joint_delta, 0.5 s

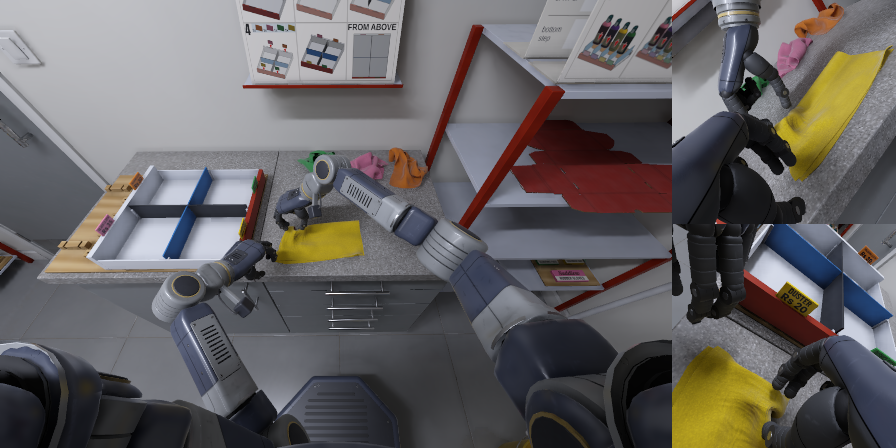R joints -5 63 -60 45 77 -63 -48, 551 124 58, -1 1 -100, 10 99 1, 31, tips 15 24 125, 24 70 125, 6 70 125, -10 40 66, -21 39 60. L joints 84 -22 -51 119 31 -78 -64, 421 184 57, 28 -13 -95, -85 42 -31, 30, tips 14 -25 125, 24 -69 125, 6 -69 126, -10 -40 66, -22 -39 60. Torso joints 651. Base. Head 0 52. Camera 109 0 635, 61 0 -79, 0 -100 0

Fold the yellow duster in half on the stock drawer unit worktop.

R523504502515484502532500t500499500i500500500m501501500r500500500l500500500 L500500500500500500500501t500500500i500500500m500500500r500500500l500500499 B500500500
